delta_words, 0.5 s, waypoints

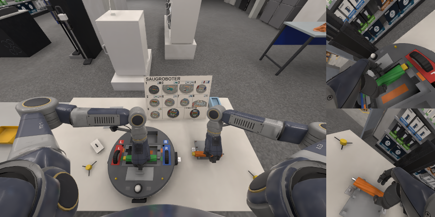R 254 607 173, 0 100 1, -1 1 -100, 38, tips 15 20 124, 24 73 125, 7 74 125, -10 40 66, -21 39 60. L -107 566 135, 3 100 7, -1 -7 100, 24, tips 15 -28 124, 24 -67 125, 6 -67 125, -10 -43 56, -22 -42 51. Base. Head 0 52. Camera 666, 0 79 61, 100 0 0

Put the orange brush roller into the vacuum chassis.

R right 0 close 1t500500500i500500500m500500500r500500500l500500500 L right 1 down 6 away 2 cw 2 tipleft 1 close 15t502484496i499509498m500507497r499500500l500500500 B500500500
